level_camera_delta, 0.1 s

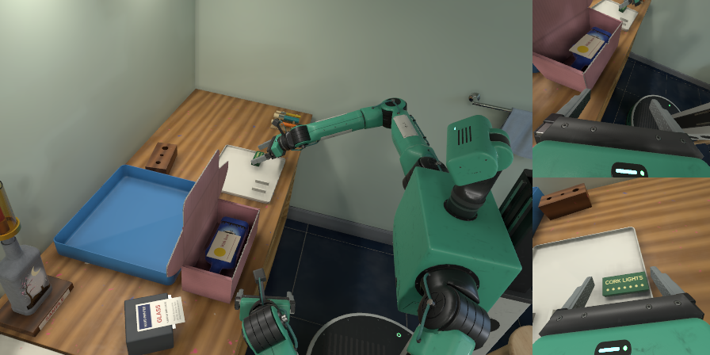R 74 957 1367, -75 63 18, 24 0 97, 105. L 94 852 600, 7 60 80, 100 -7 -3, 110. Base. Camera 995, 7 62 78, 99 -11 0

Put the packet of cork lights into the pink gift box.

R500513500500500500500 L500500500 B500500500
